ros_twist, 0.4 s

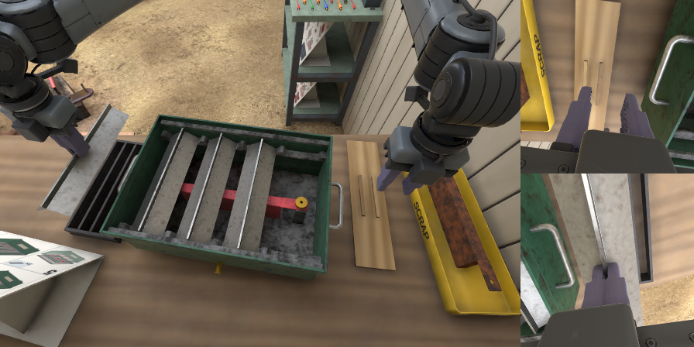R 279 -371 221, 0 0 -100, -9 -100 0, 4. L 309 241 223, 0 0 -100, -9 -100 0, 34. Base. Camera 558 24 640, -51 -6 -86, -9 100 -1

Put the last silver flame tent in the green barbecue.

right_twist: {linear: {x: 0.027, y: 0.240, z: 0.021}, angular: {x: 0.00, y: 0.00, z: 0.00}}
right_gripper: {position: 0.000}
left_twist: {linear: {x: 0.000, y: 0.000, z: 0.000}, angular: {x: 0.00, y: 0.00, z: 0.00}}
left_gripper: {position: 0.034}
cmd_vel: {linear: {x: 0.000, y: 0.000}, angular: {z: 0.000}}
